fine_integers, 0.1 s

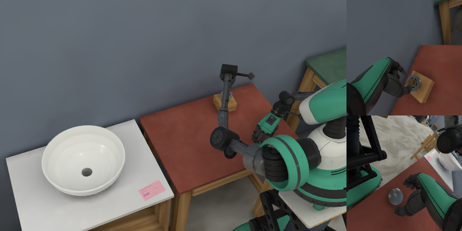R 353 -2 60, 0 -1 -100, -35 94 -1, 72, tips 15 3 124, 21 90 125, 4 90 125, -13 91 121, -27 92 108. L 664 34 139, 1 0 -100, -79 61 -1, 23, tips 15 -20 125, 15 -73 126, 6 -44 74, -10 -40 66, -21 -39 60. Base. Camera -479 930 1470, 59 -31 -74, -41 -91 5
35299,-201,6002,5552,-30890,154,7153,1492,334,12436,2096,9001,12503,441,8973,12536,-1265,9080,12147,-2731,9206,10781,66412,3362,13871,-13843,28123,-83,2341,1457,-2009,12474,1518,-7339,12560,603,-4361,7434,-980,-4033,6591,-2124,-3928,5968,0,0,0

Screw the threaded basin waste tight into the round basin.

34911,-209,3966,5553,-30890,159,7118,1537,381,12433,2092,9020,12501,445,8991,12537,-1260,9035,12141,-2727,9192,10779,66494,3479,12026,-13759,28262,-55,2358,1472,-1996,12476,1506,-7304,12594,598,-4362,7445,-981,-4032,6595,-2098,-3932,5980,0,0,0
